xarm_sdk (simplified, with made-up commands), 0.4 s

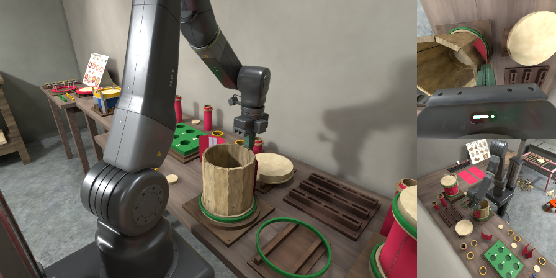R 477 49 1024, -5 0 -100, 100 -1 -5, 0. Base. Camera -60 -371 1401, 59 67 -44, 74 -67 -2
arm.set_servo_cartesian([477.4, 49.3, 1023.7, -177.3, 0.1, 89.3])
arm.set_gripper_position(1)
base.move(0.0, 0.0, 0.0)

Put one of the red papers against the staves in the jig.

arm.set_servo_cartesian([477.4, 49.3, 1023.8, -177.3, 0.1, 89.4])
arm.set_gripper_position(48)
base.move(-0.1, 0.2, 0.0)
